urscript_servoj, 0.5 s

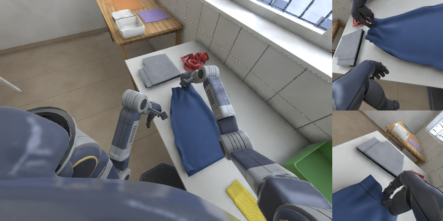R joints -10 47 -23 58 27 -63 -15, 614 64 863, 4 3 -100, 73 69 5, 1, tips 16 33 124, 21 48 125, 8 49 126, -13 47 122, -28 49 109. L joints -14 0 9 125 2 -103 -5, 349 165 865, -25 5 -97, -95 19 26, 73, tips 15 -3 125, 21 -90 125, 4 -91 125, -13 -91 122, -28 -92 108. Torso joints 584. Base. Head 17 59. Camera 98 20 1430, 49 15 -86, 29 -96 0
servoj([-0.1736, 0.8136, -0.4053, 1.0177, 0.4631, -1.1014, -0.2568]) # right
rq_move(252) # right
set_thumb([0.016, 0.033, 0.124]) # right
set_index([0.021, 0.048, 0.125]) # right
set_middle([0.008, 0.049, 0.126]) # right
set_ring([-0.013, 0.047, 0.122]) # right
set_little([-0.028, 0.049, 0.109]) # right
servoj([-0.2466, 0.0059, 0.1503, 2.1875, 0.0342, -1.8048, -0.0838]) # left
rq_move(62) # left
set_thumb([0.015, -0.003, 0.125]) # left
set_index([0.021, -0.090, 0.125]) # left
set_middle([0.004, -0.091, 0.125]) # left
set_ring([-0.013, -0.091, 0.122]) # left
set_little([-0.028, -0.092, 0.108]) # left
set_torso([0.584])
set_base([0.000, 0.000, 0.0000])
set_head([0.2950, 1.0278])

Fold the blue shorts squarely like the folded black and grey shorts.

servoj([-0.1364, 0.7832, -0.4235, 1.1061, 0.4763, -1.1159, -0.2472]) # right
rq_move(255) # right
set_thumb([0.019, 0.065, 0.110]) # right
set_index([0.019, 0.030, 0.116]) # right
set_middle([0.005, 0.039, 0.120]) # right
servoj([-0.2467, 0.0056, 0.1501, 2.1869, 0.0338, -1.8038, -0.0837]) # left
set_index([0.021, -0.091, 0.125]) # left
set_ring([-0.012, -0.092, 0.122]) # left
set_little([-0.028, -0.093, 0.108]) # left
set_base([0.000, 0.000, 0.0002])
